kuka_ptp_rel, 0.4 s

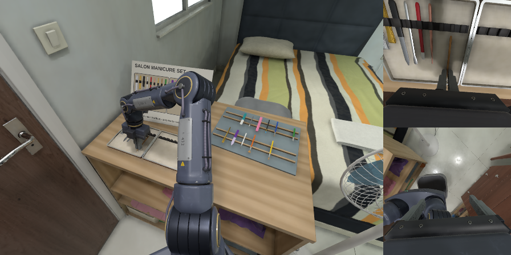R joints 24 -25 26 104 -9 98 -2, 240 -259 322, 0 0 -100, 0 -100 0, 110. L joints 58 37 -63 83 35 65 -76, -17 657 24, -11 -12 -99, 71 -70 0, 4. Torso joints 443. Base. Head 67 44. Camera 2 77 660, 28 66 -70, 92 -39 0

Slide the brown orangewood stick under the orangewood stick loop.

L: PTP_REL {A1 -0.05, A2 0.50, A3 0.25, A4 0.06, A5 0.35, A6 -0.29, A7 0.64}
L: GRIP(0.0)
